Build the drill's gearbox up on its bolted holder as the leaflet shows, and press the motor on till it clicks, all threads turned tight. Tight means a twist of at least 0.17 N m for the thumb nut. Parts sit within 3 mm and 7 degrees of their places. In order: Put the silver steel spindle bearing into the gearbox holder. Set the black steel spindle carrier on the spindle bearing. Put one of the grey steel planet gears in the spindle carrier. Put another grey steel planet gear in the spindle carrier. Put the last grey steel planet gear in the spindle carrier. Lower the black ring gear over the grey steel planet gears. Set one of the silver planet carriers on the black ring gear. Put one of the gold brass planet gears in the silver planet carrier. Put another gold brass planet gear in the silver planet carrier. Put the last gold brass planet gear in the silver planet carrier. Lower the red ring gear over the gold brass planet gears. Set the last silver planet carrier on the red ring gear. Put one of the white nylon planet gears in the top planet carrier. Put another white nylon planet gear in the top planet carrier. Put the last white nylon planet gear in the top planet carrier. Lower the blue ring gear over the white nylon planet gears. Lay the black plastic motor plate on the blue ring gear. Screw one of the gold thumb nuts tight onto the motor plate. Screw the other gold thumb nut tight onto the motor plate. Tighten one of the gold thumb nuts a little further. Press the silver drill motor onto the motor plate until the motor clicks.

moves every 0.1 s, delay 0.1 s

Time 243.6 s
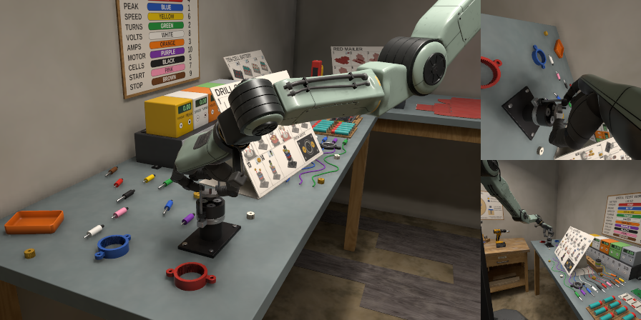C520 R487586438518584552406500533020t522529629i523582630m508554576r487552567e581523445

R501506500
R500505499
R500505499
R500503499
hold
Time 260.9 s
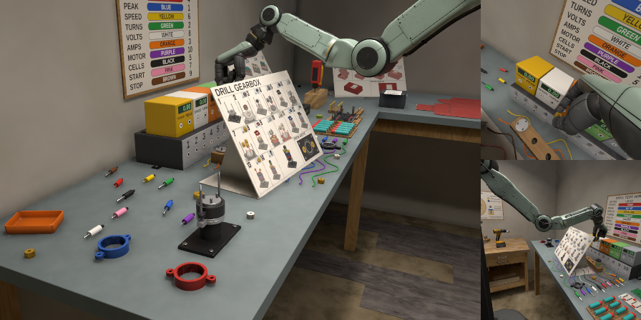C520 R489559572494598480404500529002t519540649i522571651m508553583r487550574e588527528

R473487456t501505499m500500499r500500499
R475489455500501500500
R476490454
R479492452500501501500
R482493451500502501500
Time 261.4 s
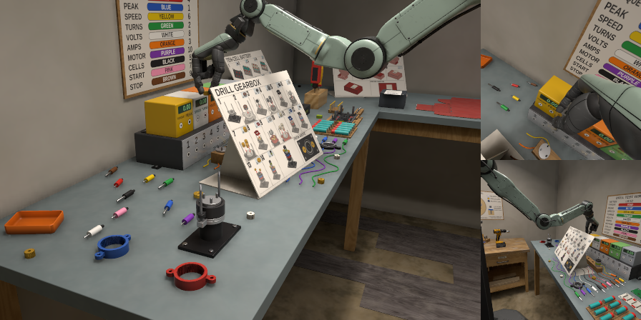C520 R476553549494598480405500531002t520540649i522571651m508553582r487550573e582527518

R485495449500502500500
R487496448
R490498448499501500500
R493499448499502500500
R496500448
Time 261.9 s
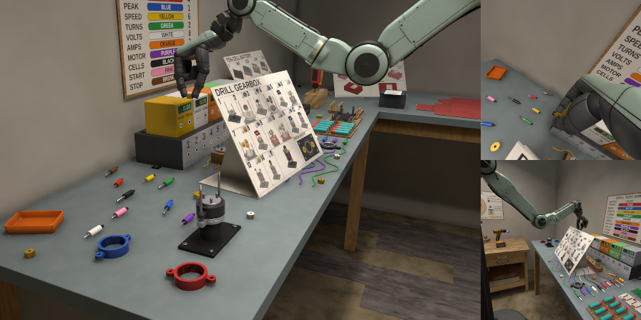C520 R467550518493598480406500535002t520540649i522571651m508553582r487550573e578529501

R499502447500501500500
R502503447500501500500
R504504447500501500500
R507507448500501500500
R509508448500501500500
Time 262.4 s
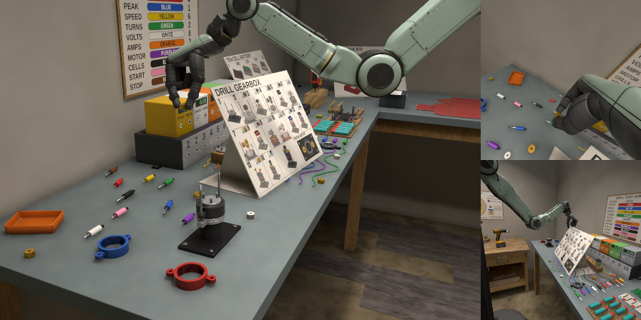C520 R468551491492598481407500537002t520540649i522571651m508553582r487550573e580533489

R511510449500501499500
R512511450500501499500
R514514451499501500500
R516517452499501500500
R517521454500501500500
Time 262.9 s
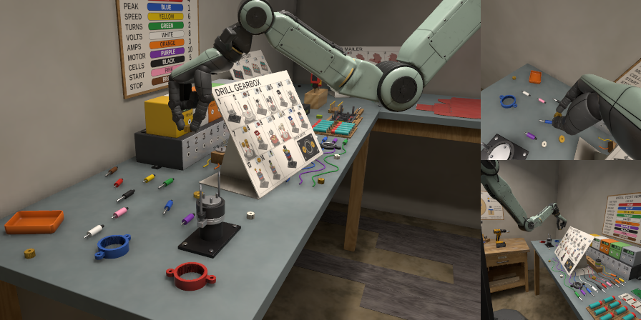C520 R474557462492598481408500539002t520540649i522571651m508553582r487550573e586538476

R517524457500501500500
R515529464
R512531473
R507528484
R503521493
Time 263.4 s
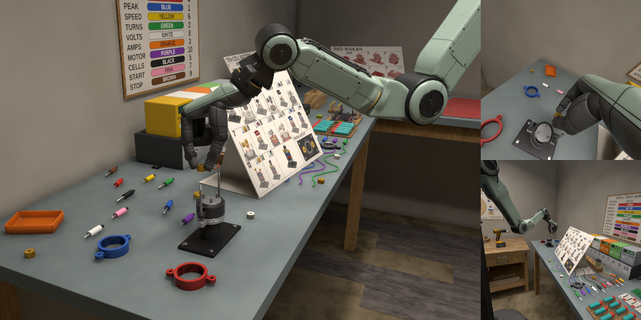C520 R483572441491598481409500541002t520540649i522571651m508553582r487550573e596543468

R502511498
R501503500
hold
R500499500500501500500
hold
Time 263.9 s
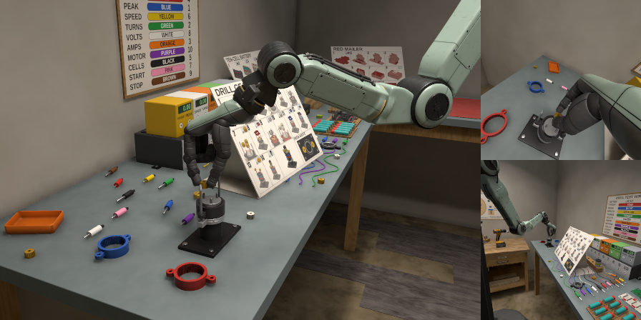C520 R484578439491598481409500541002t520540649i522571651m508553582r487550573e598544467

R500500500
R500501500
R499506500
R498511500
R499511500
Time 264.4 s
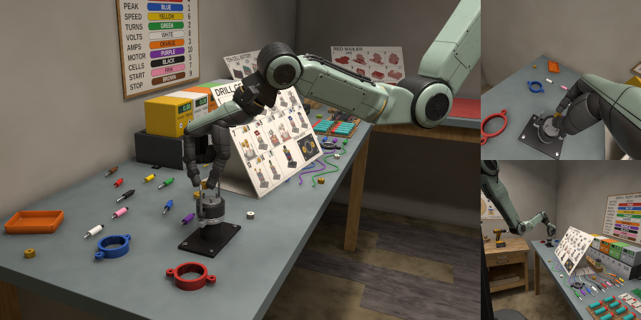C520 R484579439491598481409500541002t520540649i522571651m508553582r487550573e597544467

R500508500
R500506501
R501505501
R501503501
hold
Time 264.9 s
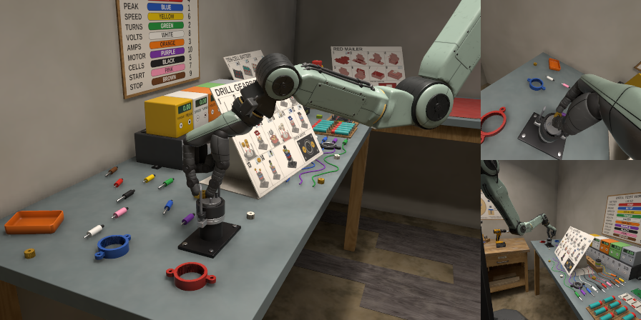C520 R483584439491598481409500541002t520540649i522571651m508553582r487550573e598545468

hold
Rt501504499i500496499
Rt500501500i500499500
Rt500499500i500501500
hold
